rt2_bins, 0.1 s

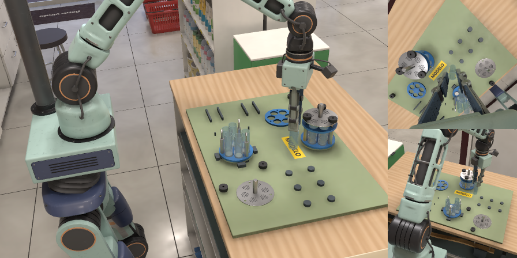R 572 -102 161, 1 0 -100, -57 -82 0, 24. Base. Camera 148 -1032 832, 13 82 -56, 98 -21 -7

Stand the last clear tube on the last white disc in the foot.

0 114 140 134 127 128 114 229 128 128 128
